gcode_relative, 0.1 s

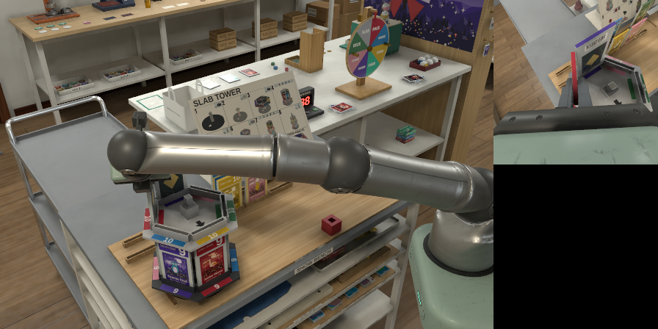R 739 80 1177, 19 -68 -71, -96 -27 0, 7. Base. Camera 389 890 1741, 14 -84 -53, -99 -15 -2

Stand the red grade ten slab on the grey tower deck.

G91 G1 X0.0 Y0.0 Z0.0 A0.0 B0.0 C0.0 S21.7
